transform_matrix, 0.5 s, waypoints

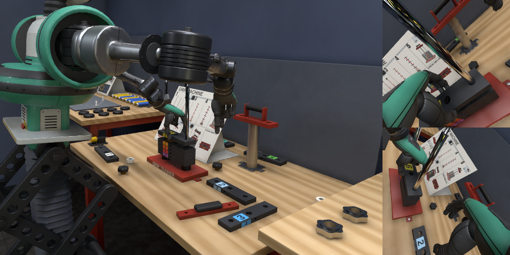R 461 -225 217, -1 -2 -100, 71 71 -2, 65, tips 15 7 124, 24 86 125, 6 87 125, -10 40 66, -22 39 60. L 438 -3 138, 5 4 -100, -100 2 -5, 42, tips 16 -20 124, 24 -77 126, 6 -77 125, -10 -42 56, -22 -42 51. Base. Camera -219 -1009 483, 57 78 -25, 81 -58 2
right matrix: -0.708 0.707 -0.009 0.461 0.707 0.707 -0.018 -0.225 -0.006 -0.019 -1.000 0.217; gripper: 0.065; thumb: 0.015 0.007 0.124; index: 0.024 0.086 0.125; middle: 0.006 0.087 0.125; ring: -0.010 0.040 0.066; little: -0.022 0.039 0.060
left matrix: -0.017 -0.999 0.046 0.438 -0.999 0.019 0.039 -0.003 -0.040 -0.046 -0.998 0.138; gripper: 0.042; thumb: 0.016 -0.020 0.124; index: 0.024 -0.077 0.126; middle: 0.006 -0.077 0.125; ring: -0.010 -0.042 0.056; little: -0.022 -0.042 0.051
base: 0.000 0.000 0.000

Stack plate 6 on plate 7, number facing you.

right matrix: -0.708 0.707 -0.008 0.460 0.707 0.707 -0.018 -0.224 -0.007 -0.018 -1.000 0.218; little: -0.021 0.039 0.060
left matrix: -0.014 -0.999 0.042 0.435 -0.999 0.015 0.037 -0.003 -0.037 -0.042 -0.998 0.120; gripper: 0.043; thumb: 0.016 -0.018 0.124; index: 0.024 -0.079 0.126; middle: 0.006 -0.078 0.125; little: -0.021 -0.041 0.051
